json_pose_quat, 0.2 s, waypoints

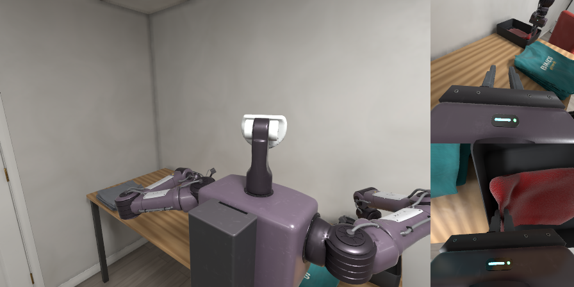R 559 -222 78, 3 0 -100, 100 3 3, 7. L 385 336 242, 61 -67 -42, -74 -67 0, 29. Base. Camera -453 -280 779, 73 64 -24, 65 -76 0
{"right": {"position": [0.559, -0.222, 0.078], "rotation": [0.012, 0.698, 0.716, 0.010], "gripper": 0.007}, "left": {"position": [0.385, 0.336, 0.242], "rotation": [0.216, 0.770, -0.343, 0.493], "gripper": 0.029}, "base": [0.000, 0.000, 0.000]}

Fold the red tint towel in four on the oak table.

{"right": {"position": [0.563, -0.222, 0.085], "rotation": [0.022, 0.697, 0.716, 0.020], "gripper": 0.004}}
